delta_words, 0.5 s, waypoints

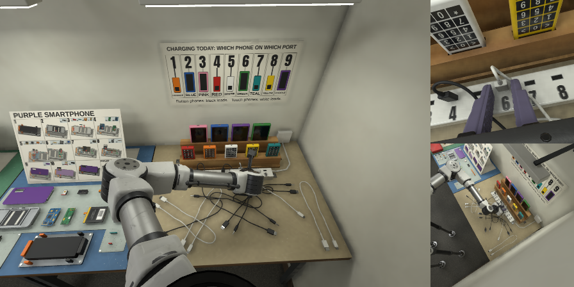R 106 676 536, -4 67 74, 100 0 5, 23. Base. Head -3 44. Camera 723, 0 69 72, 100 0 0

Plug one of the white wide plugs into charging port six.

R down 4 tipnear 1 open 3 B500500500
